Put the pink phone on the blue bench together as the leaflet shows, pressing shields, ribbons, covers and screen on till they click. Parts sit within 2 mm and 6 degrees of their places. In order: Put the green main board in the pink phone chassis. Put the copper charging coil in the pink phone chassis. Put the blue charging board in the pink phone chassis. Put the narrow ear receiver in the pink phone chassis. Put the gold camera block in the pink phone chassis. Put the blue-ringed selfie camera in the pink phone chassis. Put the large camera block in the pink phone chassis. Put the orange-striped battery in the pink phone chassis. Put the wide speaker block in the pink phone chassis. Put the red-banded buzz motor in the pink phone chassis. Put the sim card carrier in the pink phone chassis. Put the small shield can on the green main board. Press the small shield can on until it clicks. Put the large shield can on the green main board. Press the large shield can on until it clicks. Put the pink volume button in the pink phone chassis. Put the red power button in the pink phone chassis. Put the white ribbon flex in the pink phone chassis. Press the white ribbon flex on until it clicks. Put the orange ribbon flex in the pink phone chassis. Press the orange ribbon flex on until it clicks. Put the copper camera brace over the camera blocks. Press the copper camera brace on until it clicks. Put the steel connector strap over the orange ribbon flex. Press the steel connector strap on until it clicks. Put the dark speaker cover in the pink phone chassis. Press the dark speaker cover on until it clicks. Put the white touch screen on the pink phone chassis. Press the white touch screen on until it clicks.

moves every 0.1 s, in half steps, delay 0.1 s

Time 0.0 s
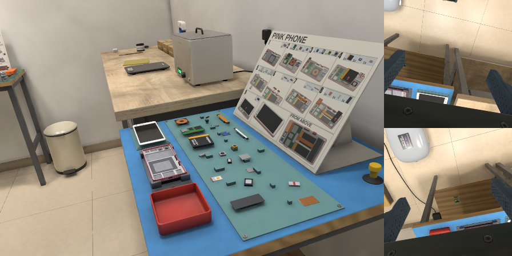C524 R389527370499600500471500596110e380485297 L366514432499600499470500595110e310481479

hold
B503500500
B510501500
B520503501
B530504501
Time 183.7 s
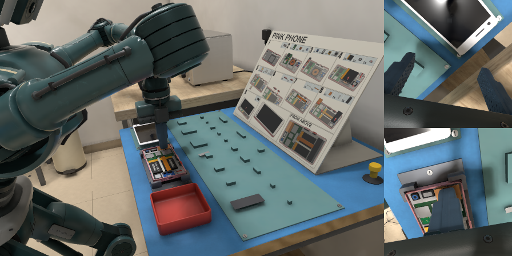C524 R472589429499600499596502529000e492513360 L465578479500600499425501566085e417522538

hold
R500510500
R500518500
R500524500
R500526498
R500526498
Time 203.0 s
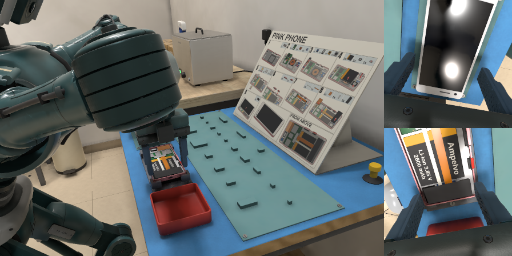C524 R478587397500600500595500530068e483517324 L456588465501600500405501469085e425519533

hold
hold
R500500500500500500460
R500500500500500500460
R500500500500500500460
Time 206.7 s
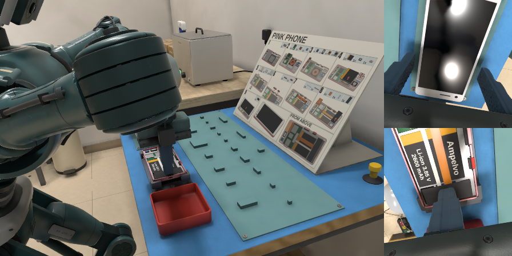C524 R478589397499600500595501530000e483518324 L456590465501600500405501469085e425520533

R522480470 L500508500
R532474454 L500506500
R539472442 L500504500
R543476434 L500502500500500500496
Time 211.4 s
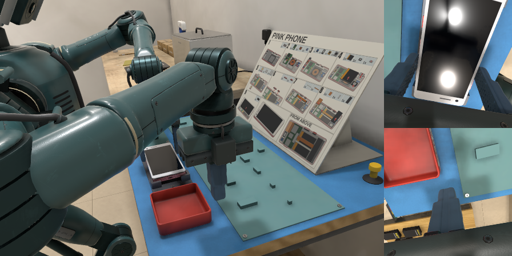C524 R504579359500600500595500531000e461530297 L472589416500600500405500470077e455516488

hold
hold
L500504502502500500510
L500504502502500500505
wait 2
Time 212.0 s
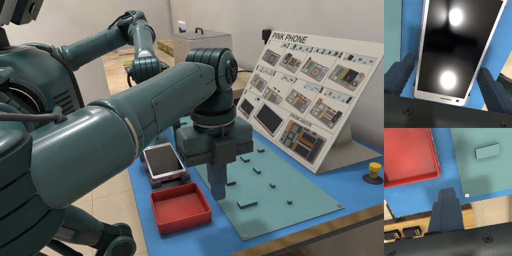C524 R504579359500600500595500531000e461530297 L472589416500600500405500470082e455516487

L500498500
L500494500
L500488500
L500486500
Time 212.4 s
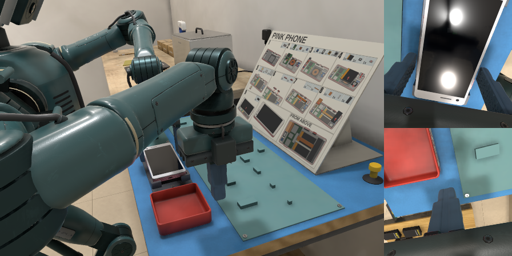C524 R504579359500600500595500531000e461530297 L472588416501600501405501470082e455516487

L500488500
hold
hold
hold
L500500500498500500468
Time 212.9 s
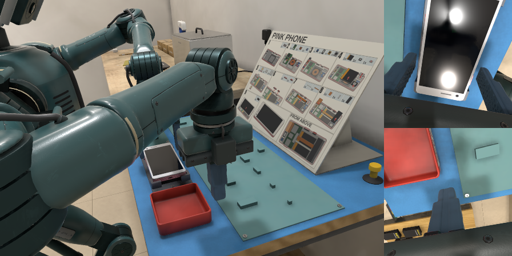C524 R504579359500600500595500531000e461530297 L472587416501600501405501470082e455515488

hold
L500500500500500500500
hold
hold
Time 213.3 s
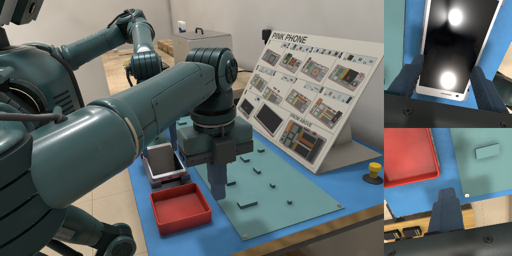C524 R504579359500600500595500531000e461530297 L472587416501600500405501470059e455515488

hold
L502500494
L504498484
L506500480
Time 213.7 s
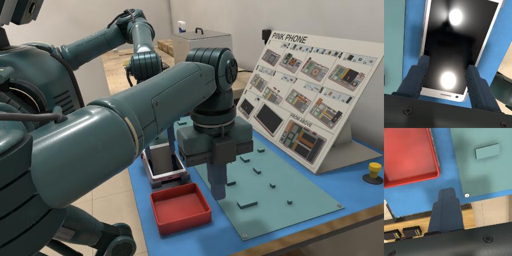C524 R504579359500600500595500531000e461530297 L472586415501600500405501470050e455515487

L506508482
L504512490
L502512496
L500510498
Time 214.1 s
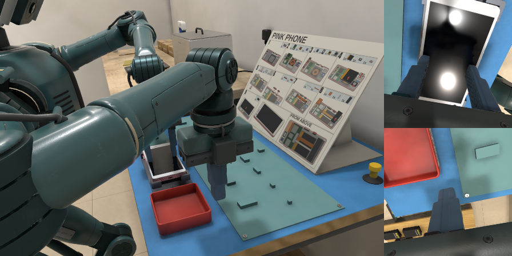C524 R504579359500600500595500531000e461530297 L473588412500600500405500470050e456516484

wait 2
L500514500
L500524500
L500530500
L500534500
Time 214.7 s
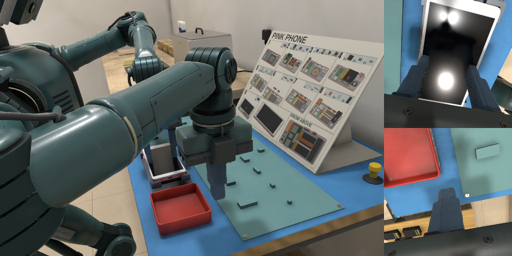C524 R504578359500600500595500531000e461530297 L473589412501600500405501470050e456517484

L500536500
L500534500
L500520500
L500508500
L500506500
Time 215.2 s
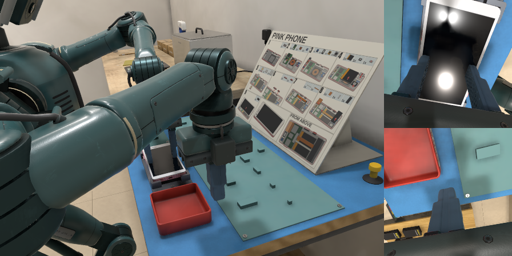C524 R504579359500600500595500531000e461530297 L473589412500600500405500470050e456517484

hold
hold
hold
L500516500
L500526500
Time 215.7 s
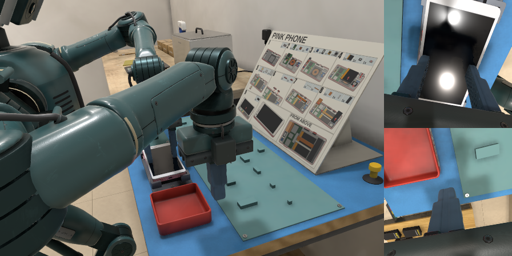C524 R504578359500600500595500531000e461530297 L473588412500600500405500470050e456517484

L500532500
L500538500
L502540496
L504540494
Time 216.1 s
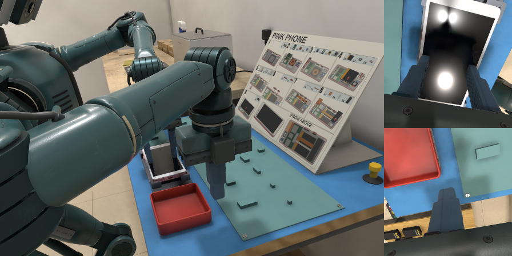C524 R503578359500600500595500531000e461529297 L473589412501600500405501470050e457517484

L506540498
L504502498
hold
R502500500
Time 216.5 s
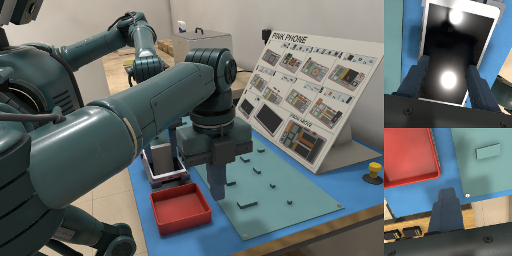C524 R504579359500600500595500531000e461530297 L474588411500600500405500470050e457517483

hold
hold
L498506502
L498508502
hold
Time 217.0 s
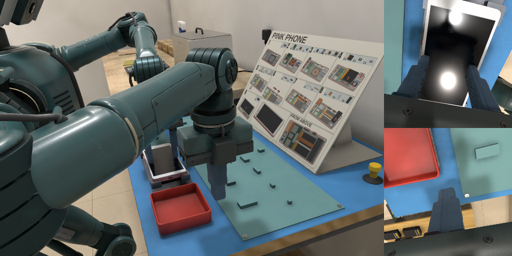C524 R504579359500600500595500531000e461530297 L474588411500600500405500470050e457517483

L498508504
hold
L498510506
hold
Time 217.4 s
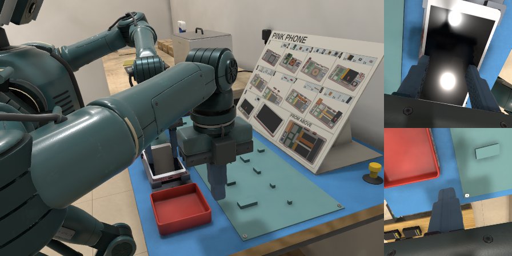C524 R504579359500600500595500531000e461530297 L474588411500600499405500470050e457517484

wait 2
L500508504
L500510502
L500518502
L500526502
L500532502
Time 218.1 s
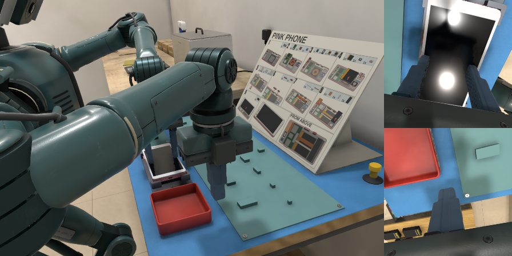C524 R504579359500600500595500531000e461530297 L474589411500600499405500470050e457518484

L500536504
L500538504
L500536504
L500524504
L500512504
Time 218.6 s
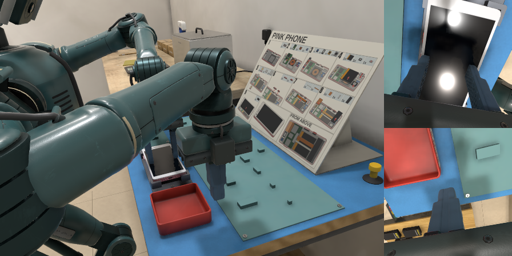C524 R504579359500600500595500531000e461530297 L474589411500600499405499470050e457518484

L500508504
hold
hold
hold
R500500500500500500540 L500504504
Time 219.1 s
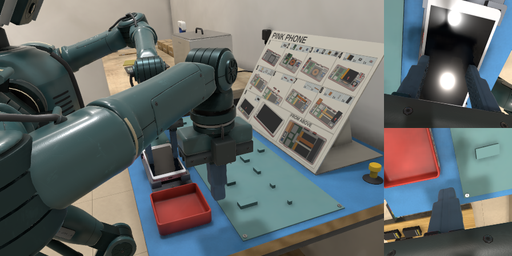C524 R504579359500600500595500531000e461530297 L474589411500600499405500470050e457518484

R500502500500500500540 L500500504502500498510
R500500500500500500540 L498494512
R500500500500500500540 L494488524
R500500500500500500539 L492482542
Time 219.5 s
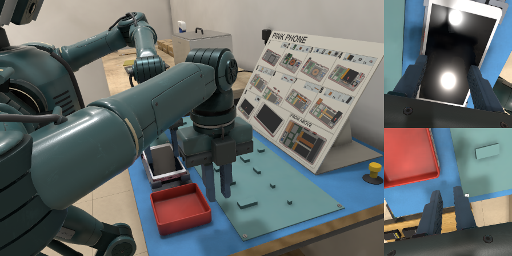C524 R504579359500600500595500531021e461530297 L474588412500600500405500469060e456517484

L491478560
L489474574
L485474584
L485480588
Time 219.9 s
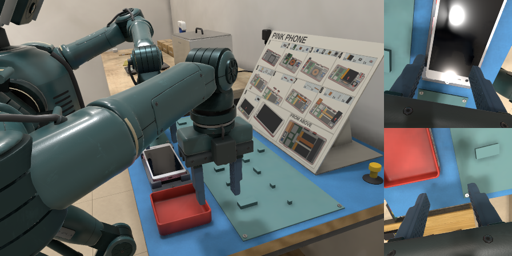C524 R504579359500600500595500531057e461530297 L472583425501600500405501470060e452514497

L485484590502500502500
L485486592e449494575
L485490590e443498573
L485492590e439506571
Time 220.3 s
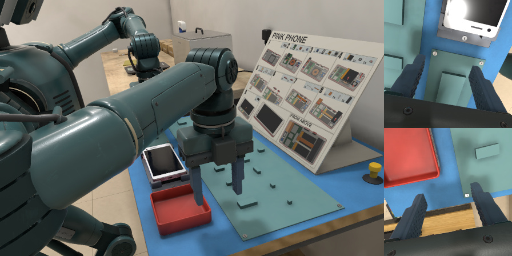C524 R504579359500600501595500531060e461530297 L468579447501600500405501470060e438513518

L485494590e437512567
L487496580e443512555
L489500566e450512543
L492500546e464508528
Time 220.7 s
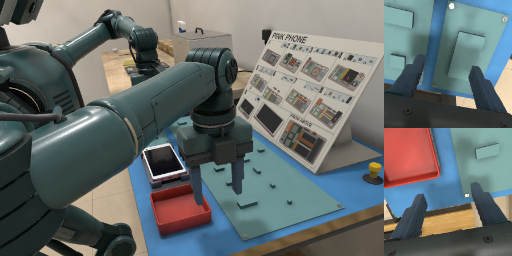C524 R504579359500600501595500531060e461530297 L465578466501600500405501470060e425516531

L496500526
L498500512
hold
hold
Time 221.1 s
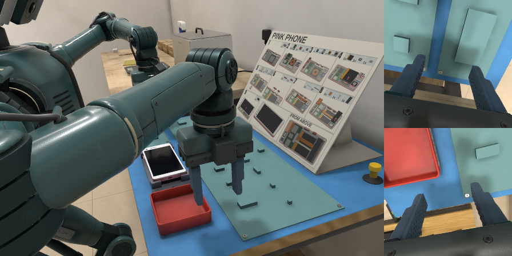C524 R504579359500600500595500531060e461530297 L464578471501600500405501470060e422517533

hold
hold
hold
hold
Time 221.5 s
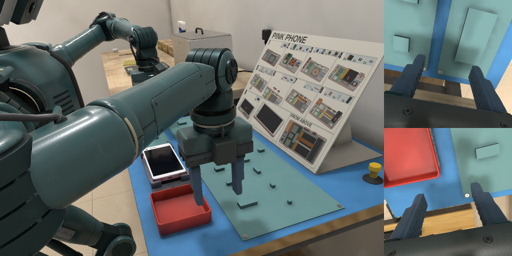C524 R504579359500600500595500531060e461530297 L464578471501600501405501470060e422517533

hold
hold
hold
hold
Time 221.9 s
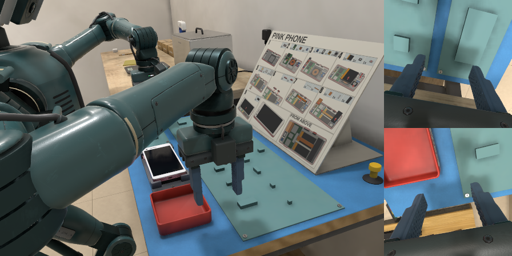C524 R504579359500600500595500531060e461530297 L464578471501600501405501470060e422517533

done
